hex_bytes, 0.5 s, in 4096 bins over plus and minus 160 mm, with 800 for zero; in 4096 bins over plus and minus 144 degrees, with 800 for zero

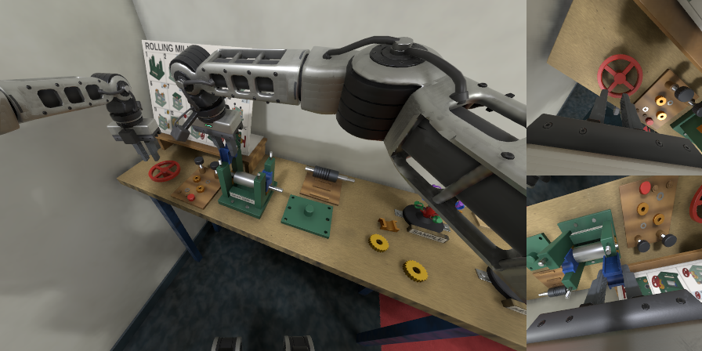R -99 284 395, 10 97 24, -92 0 39, 28. L -363 351 449, 0 100 0, 100 0 1, 24. Base. Camera 1292, 0 70 72, 100 0 0

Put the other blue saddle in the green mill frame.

8348028EC800800800D69800800800800800800C8D800800800
